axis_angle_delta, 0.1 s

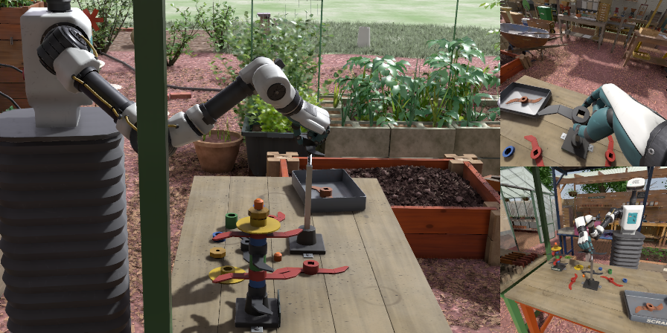R 609 -362 284, 6 50 -87, 99 -13 0, 19, tips 16 23 124, 15 69 125, 7 45 63, -10 43 56, -22 42 51. Base. Camera 194 -2081 788, 15 94 -31, 99 -15 1

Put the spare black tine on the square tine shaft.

position: 0.0 -0.1 -0.6; gripper: 0.3; thumb: 0.2 1.9 -0.5; index: 0.3 -2.0 -0.6; middle: 0.0 0.0 0.1; ring: 0.0 0.0 0.0; little: 0.0 0.0 0.0
base: 0.0 0.0 0.0
